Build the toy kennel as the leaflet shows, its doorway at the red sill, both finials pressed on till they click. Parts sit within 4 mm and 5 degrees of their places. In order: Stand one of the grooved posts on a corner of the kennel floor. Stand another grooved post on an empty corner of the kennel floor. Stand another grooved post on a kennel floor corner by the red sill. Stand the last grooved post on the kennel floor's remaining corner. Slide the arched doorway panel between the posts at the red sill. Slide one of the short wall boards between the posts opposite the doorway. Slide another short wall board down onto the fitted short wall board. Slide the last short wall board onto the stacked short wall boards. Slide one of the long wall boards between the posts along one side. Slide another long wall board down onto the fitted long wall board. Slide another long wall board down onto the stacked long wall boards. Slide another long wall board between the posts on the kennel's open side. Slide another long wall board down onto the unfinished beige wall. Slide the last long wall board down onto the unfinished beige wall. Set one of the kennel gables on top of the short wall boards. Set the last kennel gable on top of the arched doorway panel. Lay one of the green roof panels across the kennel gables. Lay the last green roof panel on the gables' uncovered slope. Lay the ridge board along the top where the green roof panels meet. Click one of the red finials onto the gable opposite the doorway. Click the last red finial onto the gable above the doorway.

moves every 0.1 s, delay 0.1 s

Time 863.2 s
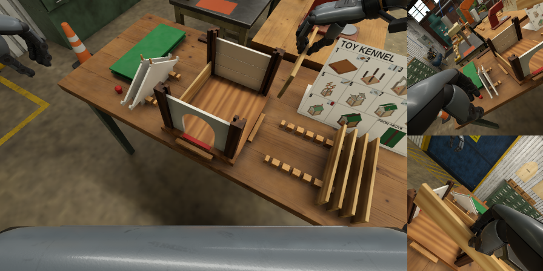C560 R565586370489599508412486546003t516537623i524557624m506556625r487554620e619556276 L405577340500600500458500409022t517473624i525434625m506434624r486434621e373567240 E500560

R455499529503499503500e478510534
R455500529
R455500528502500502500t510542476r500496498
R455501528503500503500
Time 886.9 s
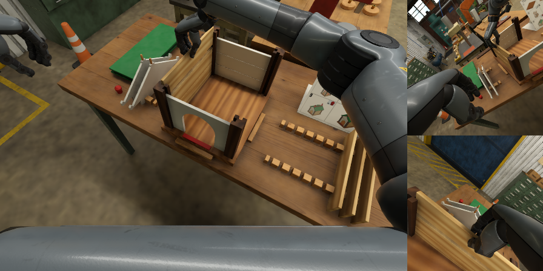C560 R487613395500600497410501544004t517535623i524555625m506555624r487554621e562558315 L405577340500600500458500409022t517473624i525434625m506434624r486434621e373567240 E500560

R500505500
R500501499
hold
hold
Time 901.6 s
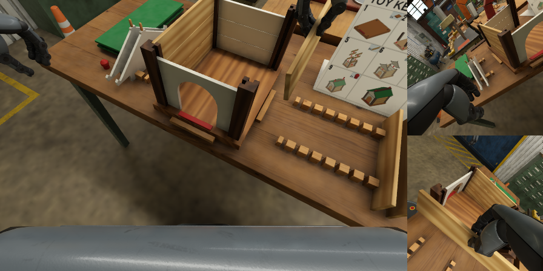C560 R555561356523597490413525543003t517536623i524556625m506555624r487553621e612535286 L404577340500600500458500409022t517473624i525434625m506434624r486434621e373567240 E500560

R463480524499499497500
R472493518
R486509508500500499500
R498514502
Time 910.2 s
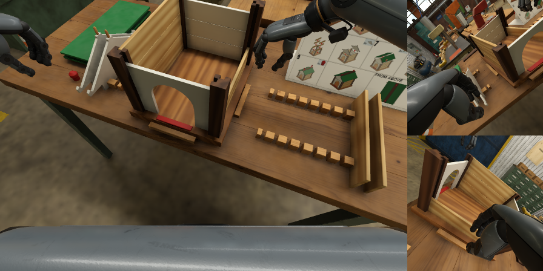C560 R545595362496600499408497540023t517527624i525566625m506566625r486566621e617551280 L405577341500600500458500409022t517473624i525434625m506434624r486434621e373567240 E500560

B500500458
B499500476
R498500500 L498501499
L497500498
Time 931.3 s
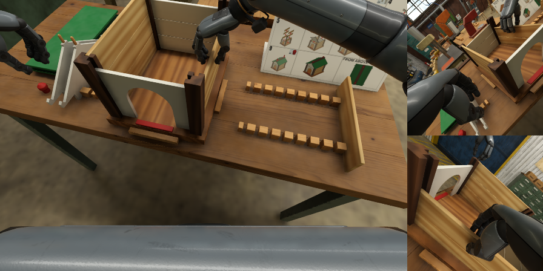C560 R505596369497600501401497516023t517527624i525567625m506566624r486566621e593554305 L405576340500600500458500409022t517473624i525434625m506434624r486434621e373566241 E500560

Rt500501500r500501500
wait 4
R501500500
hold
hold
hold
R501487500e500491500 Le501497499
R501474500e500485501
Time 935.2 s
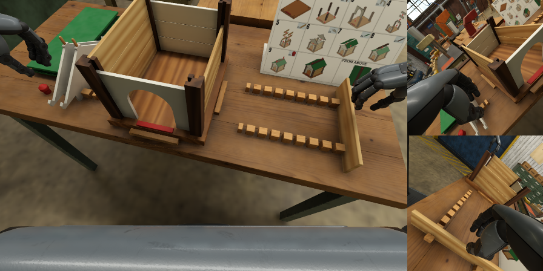C560 R611610335500600499403501525023t517527624i525567625m506566624r486567621e625532251 L405577340500600500458500409022t517473624i525434625m506434624r486434621e373567240 E500560

R500514500
R499504500
hold
hold
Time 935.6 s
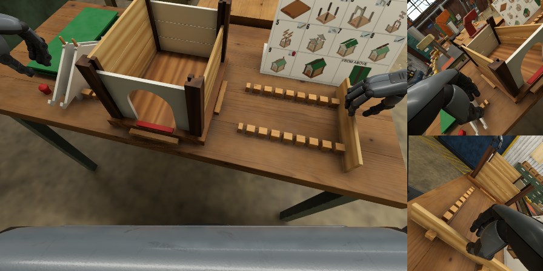C560 R611613335501600500403501525023t517527624i525567625m506566624r486567621e625533251 L404577340500600500458500409022t517473624i525434625m506434624r486434621e373567240 E500560

hold
hold
R501507501
R502515502
R502518501
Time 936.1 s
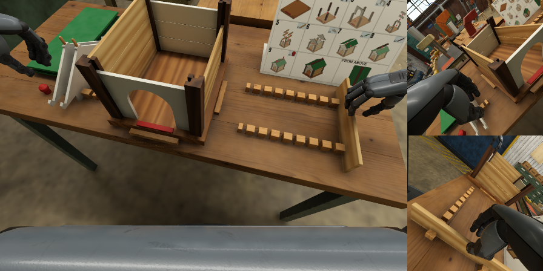C560 R611615335501600500403501525023t517527624i525567625m506566624r486567621e626535252 L404577340500600500458500409022t517473624i525434625m506434624r486434621e373567241 E500560

R501516501
R501513500
R500510499
R500505499
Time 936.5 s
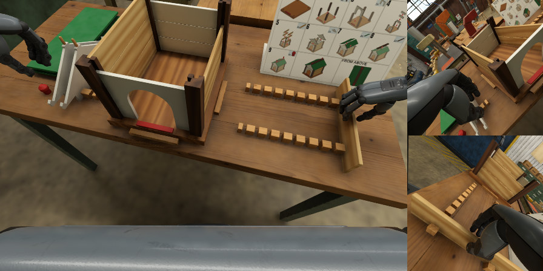C560 R612622335501600500403501525023t517527624i525567625m506566624r486567621e626538253 L404577340500600500458500409022t517473624i525434625m506434624r486434621e373567240 E500560

hold
hold
Rt500503500i500495500m500498500r500497500
Rt500506500i499493500m500495500r500495500
Ri499493499
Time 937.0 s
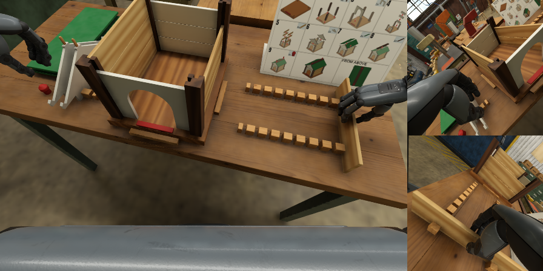C560 R612623335501600500403501525019t517529624i525564625m506565624r486565621e626538253 L404577340500600500458500409022t517473624i525434625m506434624r486434621e373567240 E500560

Rt500505500i499493499m500495500r500495500
Rt500505500i499494500m500495500r500495500
Rt500505500m500495500r500495500
Rt500500499i500501500m500495500r500495500
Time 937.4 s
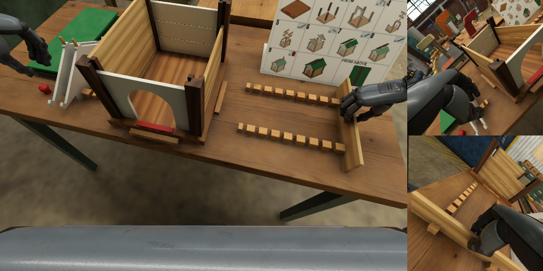C560 R612623335501600500403501525008t516534624i524557625m506559625r486559621e626538253 L404577340500600500458500409022t517473624i525434625m506434624r486434621e373567240 E500560

Rt501503499i500496499m500499500r501494500
Rt502520493i499488495m500496497r500498499
Rt505536484i498479491m500492495r500495498
Rt507545475i498475487m500489494r501493497
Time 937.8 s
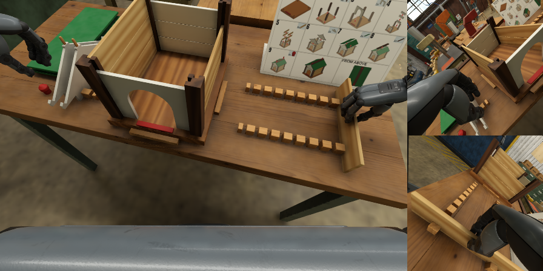C560 R612623335501600500403501525005t516534624i524555625m506556624r487556621e626538253 L404577340500600500458500409022t517473624i525434625m506434624r486434621e373567240 E500560

R500500500r501493497
Rt507542476i498474487
hold
hold
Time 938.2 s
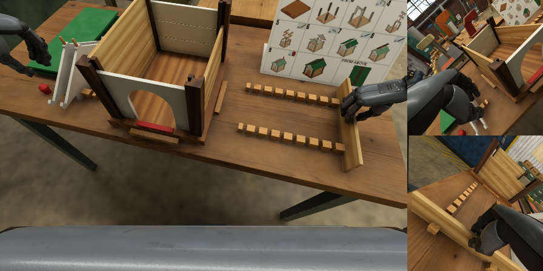C560 R612623335501600500403501525004t516536623i524556625m506556624r487556621e626538254 L404577340500600500458500409022t517473624i525434625m506434624r486434621e373567240 E500560

hold
R500498500
R500489500
R500478500
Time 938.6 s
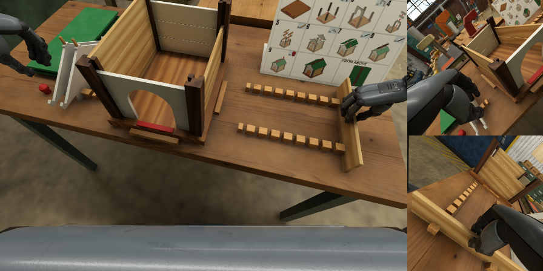C560 R612621335500600500403500525004t516536623i524556625m506557624r487556621e626538253 L404577340500600500458500409022t517473624i525434625m506434624r486434621e373567240 E500560

R495467501
R487461504500500501500
R472463509501500502500
R460470512501499503500 L500500500
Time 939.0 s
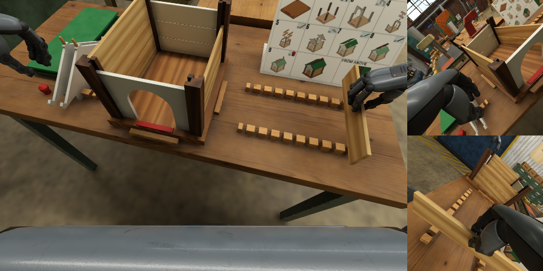C560 R606606338499600501403499525004t516536623i524556625m506556624r487556621e625532251 L404577341500600500458500409022t517473624i525434625m506434624r486434621e373567241 E500560

R454473515501499504500e499499506
R453473516502499504500e499500510 L499500500
R453473515502499504500
R453473514501499504500 L500500499
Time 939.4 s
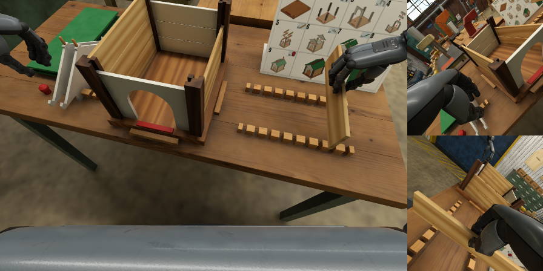C560 R585595344494600503403493523004t516536623i524556625m506556624r487556621e625533255 L404578340500600500458500409022t517473624i525434625m506434624r486434621e373567240 E500560

R453473514501499504500
R454473514502499504500
R454473514502499504500 L500500501
R454473515502499504500
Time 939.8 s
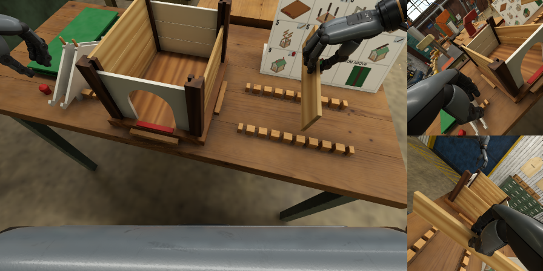C560 R565583351488599504403488522004t516536623i524556625m506556624r487556621e624537263 L404578340500600500458500409022t517473624i525434625m506434624r486434621e373567240 E500560

R454473515502499504500e492508527
R454473514502499504500t508541477i498473486e490504527
R454473514502499504500
R454473514502499504500
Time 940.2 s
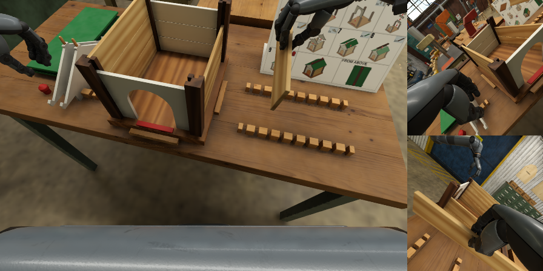C560 R545571357483598506404482520004t516536623i524556625m506556624r487556621e619539275 L404577341500600500458500409022t517473624i525434625m506434624r486434621e373567240 E500560

R454473515502499504500
R454473515502499504500
R454473515502500504500e478498530
R455475514502500504500e476495529
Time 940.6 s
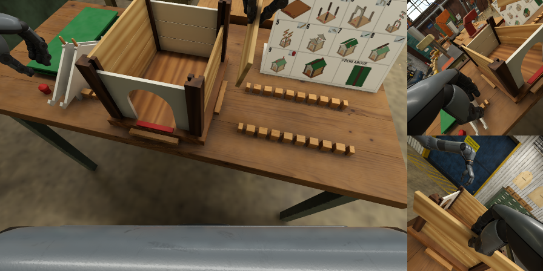C560 R524560364477597508405476518004t516536623i524556625m506556624r487555621e610540289 L404577340500600500458500409022t517473624i525434625m506434624r486434621e373567240 E500560

R457480513502499504500e476496526
R463489511502499504500
R478503507
R492514502
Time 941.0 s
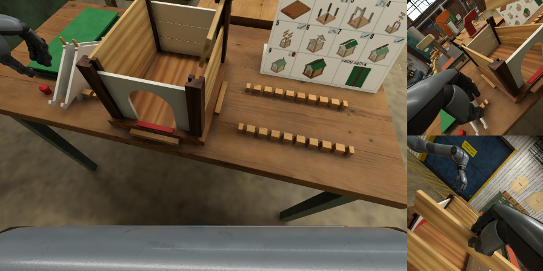C560 R509556368473596510405472516004t516536623i524556625m506556624r487555621e602541298 L405578340500600500458500409022t517473624i525434625m506434624r486434621e374567240 E500560

R500512500
hold
hold
hold
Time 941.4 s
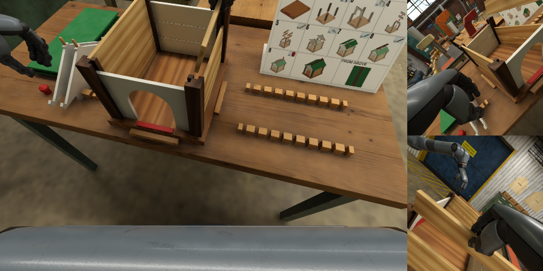C560 R508559369473596510406471516004t516536623i524556625m506556624r487555621e602542298 L404578341500600500458500409022t517473624i525434625m506434624r486434621e373567240 E500560

R500501499501500501500
R500502499501501502500
R500503499501501502500 L500499499
R500504500501501502500
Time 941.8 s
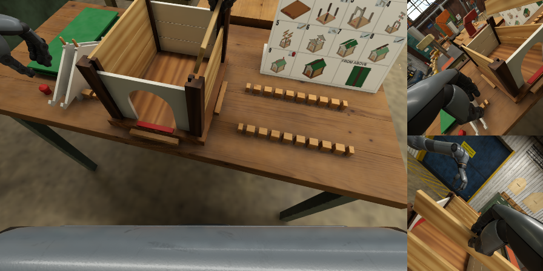C560 R508560368471595512406469517004t516536623i524556625m506556624r487555621e603543297 L404578340500600500458500409022t517473624i525434625m506434624r486434621e373567240 E500560

R500504499501501501500
R500504499501500500500
R501504499501499500500
R501503499i498472485m500490496r500493497
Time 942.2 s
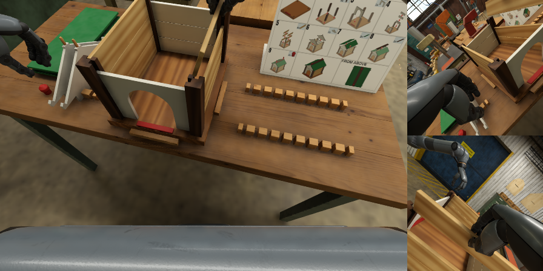C560 R508562368470595513407468516004t516536623i524556625m506556624r487555621e604544297 L404578340500600500458500409022t517473624i525434625m506434624r486434621e374567240 E500560

R501503498500498500500
R501503497499498500500
R501503498498499501500 L501500500
R500503499498500501500
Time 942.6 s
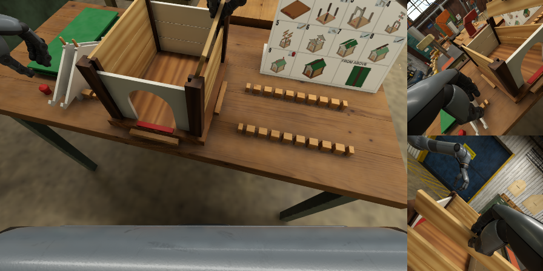C560 R509563367469594511407468515003t516536623i524556625m506556624r487555621e604545297 L404578340500600500458500409022t517473624i525434625m506434624r486434621e373567240 E500560

R500502500498500500500
R500502500498500500500
R501501500499501500500
R502500499499502500500
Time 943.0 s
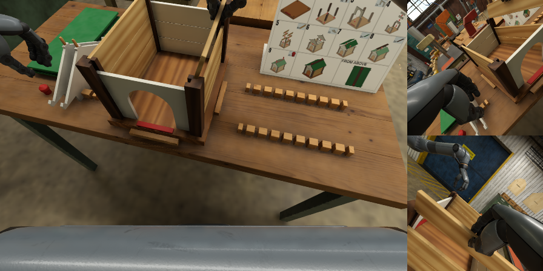C560 R509564368469595509407468517003t516536623i524556625m506556624r487555621e604545297 L405578340500600500458500409022t517473624i525434625m506434624r486434621e373567240 E500560

hold
R501500500499501498500
R497500502498501492500
R492500503497500487500
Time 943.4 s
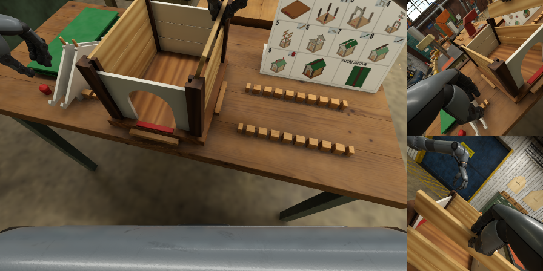C560 R509564368474596508406473519004t516536623i524556625m506556624r487555621e603544298 L405578340500600500458500409022t517473624i525434625m506434624r486434621e373567240 E500560

R488502503497500486500
R489504503497500487500e480486514
R494502502498500492500
hold
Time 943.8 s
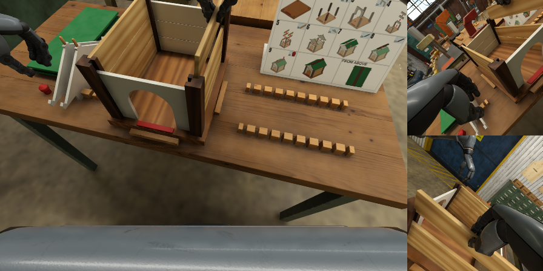C560 R506565369491600503402491519004t516536623i524556625m506556624r487555621e596538303 L405577340500600500458500409022t517473624i525434625m506434624r486434621e374567240 E500560

hold
hold
R499501500500500498500
R497504501499500496500
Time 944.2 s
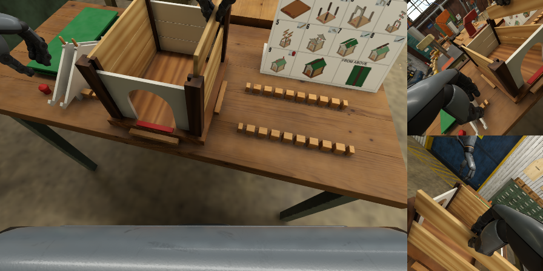C560 R506565369492600503402492519004t516536623i524556625m506556624r487555621e595538304 L405577340500600500458500409022t517473624i525434625m506434624r486434621e373567240 E500560

R497507501499500496500
R498510501
R499517500500500499500
R500523499
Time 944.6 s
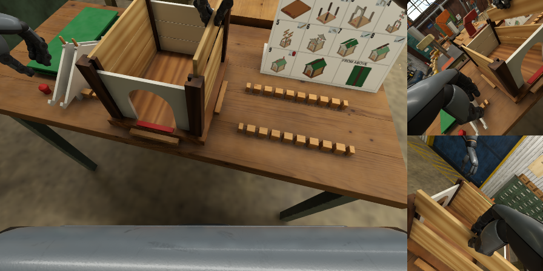C560 R505570369496600502402496519004t516536623i524556625m506556624r487555621e593539305 L405577340500600500458500409022t517473624i525434625m506434624r486434621e373567240 E500560

R500522500
R500517500
R500513500
R500509499 L499500499
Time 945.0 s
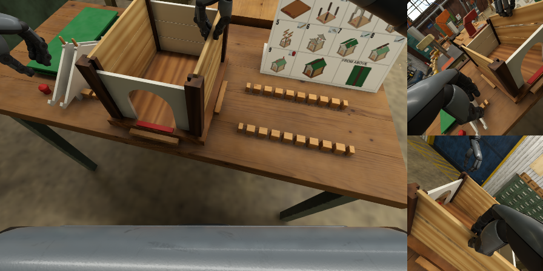C560 R505579369497600502402496519004t516536623i524556625m506556624r487555621e594543305 L405577340500600500458500409022t517473624i525434625m506434624r486434621e373567240 E500560

R499504499
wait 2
R500501500t506532485i498478489m500493496r500495498
Rt502512496i499492497m500498499r500498499
Rt500499500i500501500m500501500r500501500
